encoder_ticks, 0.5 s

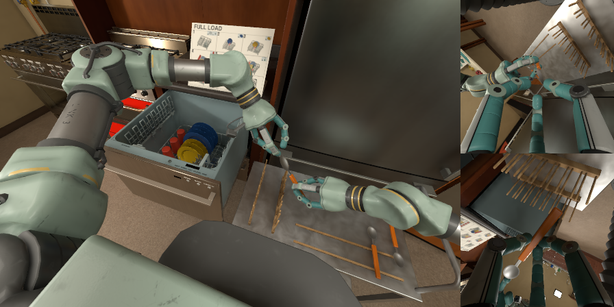R joints 66 55 -86 127 -130 41 85, 443 -77 432, 31 70 -64, -94 35 -8, 10, tips 0 -18 147, 7 6 145, -9 6 144. L joints 100 35 -100 98 146 -66 -36, 476 20 552, -16 -62 -77, 20 74 -64, 25, tips 0 21 147, 18 -10 146, -18 -10 147. Torso joints 363. Base. Head 20 48. Camera 100 26 920, 63 23 -74, 34 -94 0
2794,2671,1069,3492,565,2518,3010,10,0,-18,147,7,6,145,-9,6,144,3184,2441,905,3164,3712,1297,1641,25,0,21,147,18,-10,146,-18,-10,147,363,0,0,2048,2276,2593

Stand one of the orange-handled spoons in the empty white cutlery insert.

2789,2675,1068,3490,570,2500,2995,0,0,-4,140,3,-5,141,-9,-1,143,3150,2412,896,3177,3653,1352,1652,25,0,21,147,18,-10,146,-17,-10,147,363,0,0,2048,2276,2593
